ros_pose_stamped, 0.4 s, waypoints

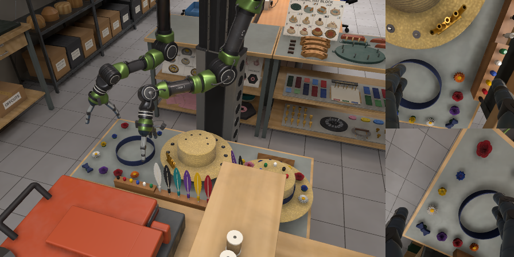R 472 -334 158, 0 0 -100, -77 64 0, 126, tips 0 -75 146, 12 74 147, -12 74 147. L 530 -20 158, 0 0 -100, 94 34 0, 126, tips 0 75 145, 12 -74 147, -12 -74 147. Base. Camera 1324 677 1086, -67 -40 -62, -51 86 -1
right_pose: {position: {x: 0.4723, y: -0.3342, z: 0.1581}, orientation: {x: -0.423, y: 0.906, z: 0.001, w: 0.000}}
right_gripper: {position: 0.1261}
right_thumb: {thumb_x: 0.0000, thumb_y: -0.0749, thumb_z: 0.1456}
right_index: {index_x: 0.0115, index_y: 0.0736, index_z: 0.1467}
right_middle: {middle_x: -0.0115, middle_y: 0.0737, middle_z: 0.1467}
left_pose: {position: {x: 0.5296, y: -0.0204, z: 0.1580}, orientation: {x: -0.572, y: -0.820, z: -0.001, w: 0.001}}
left_gripper: {position: 0.1261}
left_thumb: {thumb_x: 0.0000, thumb_y: 0.0752, thumb_z: 0.1454}
left_index: {index_x: 0.0115, index_y: -0.0741, index_z: 0.1465}
left_middle: {middle_x: -0.0115, middle_y: -0.0741, middle_z: 0.1465}
base: {forward: 0.0000, left: 0.0000, turn_left: 0.000}

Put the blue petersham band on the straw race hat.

right_pose: {position: {x: 0.4721, y: -0.3344, z: 0.0788}, orientation: {x: -0.423, y: 0.906, z: 0.000, w: 0.001}}
right_middle: {middle_x: -0.0115, middle_y: 0.0736, middle_z: 0.1468}
left_pose: {position: {x: 0.5293, y: -0.0208, z: 0.0780}, orientation: {x: -0.572, y: -0.820, z: -0.002, w: 0.001}}
base: {forward: 0.0001, left: 0.0000, turn_left: 0.000}
